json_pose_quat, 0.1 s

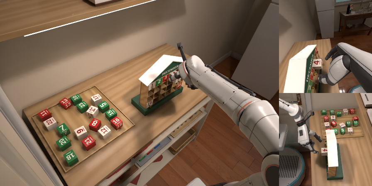R 544 -269 246, 62 -2 -78, -20 -97 -14, 49, tips 21 19 177, 21 115 178, 9 63 98, -14 60 86, -31 57 78. Base. Camera 89 345 852, 55 -44 -71, -58 -81 6
{"arm": {"position": [0.544, -0.269, 0.246], "rotation": [0.033, -0.937, 0.117, -0.327], "gripper": 0.049, "thumb": [0.021, 0.019, 0.177], "index": [0.021, 0.115, 0.178], "middle": [0.009, 0.063, 0.098], "ring": [-0.014, 0.060, 0.086], "little": [-0.031, 0.057, 0.078]}, "base": [0.000, 0.000, 0.000]}

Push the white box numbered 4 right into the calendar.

{"arm": {"position": [0.543, -0.233, 0.267], "rotation": [0.058, -0.896, 0.254, -0.359], "gripper": 0.070, "thumb": [0.021, 0.002, 0.177], "index": [0.021, 0.131, 0.178], "middle": [0.009, 0.062, 0.104], "ring": [-0.014, 0.057, 0.092], "little": [-0.030, 0.058, 0.082]}}
